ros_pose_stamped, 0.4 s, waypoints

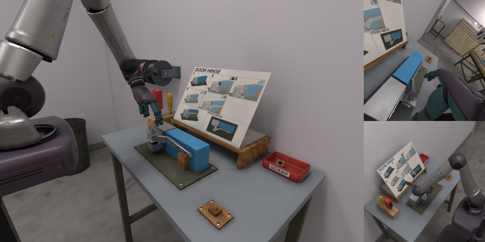R 441 78 167, 5 0 -100, 0 -100 0, 96, tips 15 -11 123, 24 105 124, 6 104 125, -10 41 66, -21 39 59. Base. Camera 116 -547 416, 57 74 -35, 79 -61 -1
pose: {position: {x: 0.4410, y: 0.0776, z: 0.1668}, orientation: {x: 1.000, y: 0.002, z: 0.025, w: 0.002}}
gripper: {position: 0.0960}
thumb: {thumb_x: 0.0152, thumb_y: -0.0110, thumb_z: 0.1229}
index: {index_x: 0.0237, index_y: 0.1053, index_z: 0.1244}
middle: {middle_x: 0.0060, middle_y: 0.1044, middle_z: 0.1250}
ring: {ring_x: -0.0099, ring_y: 0.0405, ring_z: 0.0657}
little: {little_x: -0.0212, little_y: 0.0391, little_z: 0.0594}
base: {forward: 0.0000, left: 0.0000, turn_left: 0.000}

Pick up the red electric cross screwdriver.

pose: {position: {x: 0.4466, y: 0.0899, z: 0.1733}, orientation: {x: 0.999, y: 0.040, z: 0.025, w: 0.002}}
gripper: {position: 0.0697}
thumb: {thumb_x: 0.0150, thumb_y: 0.0065, thumb_z: 0.1248}
index: {index_x: 0.0235, index_y: 0.0899, index_z: 0.1255}
middle: {middle_x: 0.0060, middle_y: 0.0904, middle_z: 0.1251}
ring: {ring_x: -0.0100, ring_y: 0.0406, ring_z: 0.0656}
little: {little_x: -0.0209, little_y: 0.0391, little_z: 0.0594}
base: {forward: -0.0002, left: 0.0002, turn_left: 0.000}
